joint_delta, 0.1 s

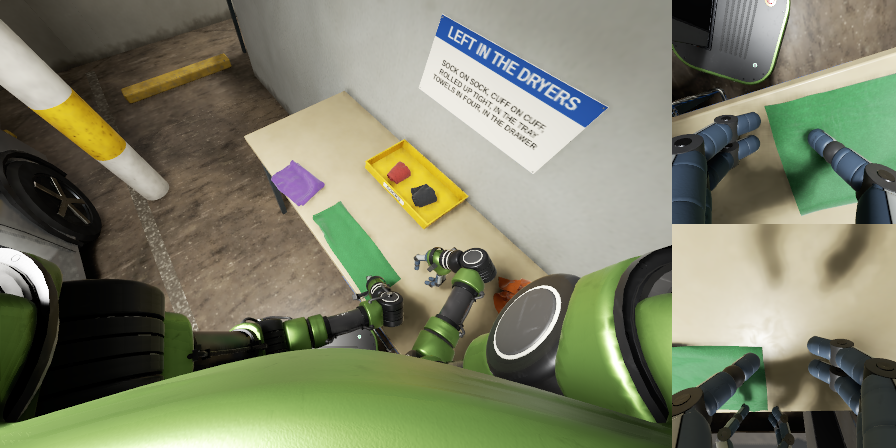R joints 38 -17 107 41 -88 106, 333 -318 917, -8 12 -99, -78 -62 -2, 42, tips 0 -30 145, 12 29 146, -12 29 147. L joints -73 3 77 -43 -80 -86, 271 -135 849, 4 1 -100, 98 22 4, 42, tips 0 30 145, 12 -29 146, -12 -29 147. Torso joints 798. Base. Head 0 63. Camera 95 -2 1784, 45 0 -89, 0 -100 0

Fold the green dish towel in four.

R500500500500500500501t500500500i500501500m500500500 L503504479500515509501t500501500i500500500m500500500 B500500500 E500500
